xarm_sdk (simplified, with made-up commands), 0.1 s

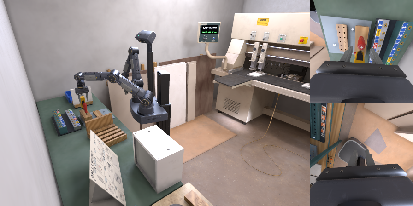R 153 -419 84, 0 0 -100, -70 -71 0, 24. L 601 -7 234, 0 0 -100, 96 30 0, 54. Base. Camera 428 1677 946, -26 -86 -43, -96 29 -1
right.set_servo_cartesian([152.9, -418.6, 84.2, 180.0, -0.2, -44.7])
right.set_gripper_position(184)
left.set_servo_cartesian([600.8, -6.9, 234.4, -179.8, -0.1, 107.2])
left.set_gripper_position(417)
base.move(0.0, 0.0, 0.0)

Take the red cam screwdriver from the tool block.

left.set_servo_cartesian([599.9, -7.0, 220.9, -180.2, -0.2, 107.2])
base.move(0.0, -0.2, 0.0)
